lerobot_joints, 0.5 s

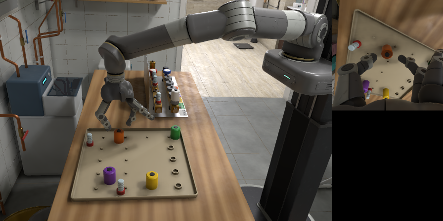R joints -24 78 -58 64 39 82 114, 747 -45 84, -4 -1 -100, -98 -20 4, 58, tips 0 -41 175, 30 122 159, 0 40 178, -30 122 159. Torso joints 891. Base. Camera 891 944 677, -28 -84 -47, -96 28 6
{"j1.pos": -23.7, "j2.pos": 78.4, "j3.pos": -58.0, "j4.pos": 64.4, "j5.pos": 39.0, "j6.pos": 82.0, "j7.pos": 113.5, "grip.pos": 38, "thumb_x.pos": 0.0, "thumb_y.pos": -41.5, "thumb_z.pos": 175.3, "index_x.pos": 30.3, "index_y.pos": 122.3, "index_z.pos": 159.2, "middle_x.pos": 0.0, "middle_y.pos": 39.8, "middle_z.pos": 178.0, "ring_x.pos": -30.3, "ring_y.pos": 122.3, "ring_z.pos": 159.1, "t1.pos": 890.8, "forward.pos": 0.0, "left.pos": 0.0, "turn_left.pos": 0.0}

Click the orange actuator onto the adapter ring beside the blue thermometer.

{"j1.pos": -23.6, "j2.pos": 79.7, "j3.pos": -57.4, "j4.pos": 64.2, "j5.pos": 40.3, "j6.pos": 80.3, "j7.pos": 114.1, "grip.pos": 32, "thumb_x.pos": 0.0, "thumb_y.pos": -37.5, "thumb_z.pos": 176.3, "index_x.pos": 30.3, "index_y.pos": 124.9, "index_z.pos": 156.6, "middle_x.pos": 0.0, "middle_y.pos": 34.8, "middle_z.pos": 178.0, "ring_x.pos": -30.3, "ring_y.pos": 124.3, "ring_z.pos": 157.2, "t1.pos": 890.8, "forward.pos": 0.0, "left.pos": 0.0, "turn_left.pos": 0.0}
